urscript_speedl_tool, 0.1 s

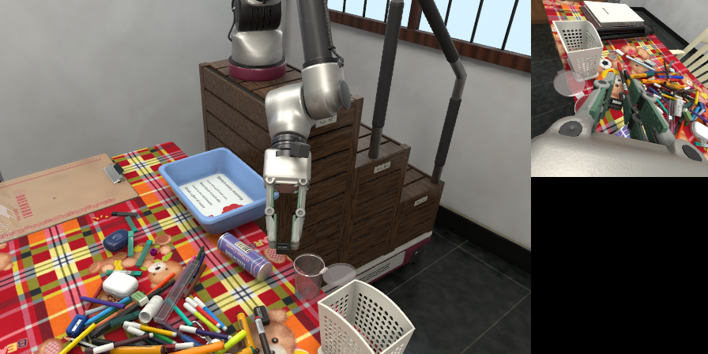R 33 478 564, -6 56 -83, -100 0 8, 24. Camera 612, 0 54 84, 100 0 0

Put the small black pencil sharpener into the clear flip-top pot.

speedl(in_tool([-0.014, -0.099, 0.016, 0.11, -0.04, -0.09]), a=5)
rq_move(211)
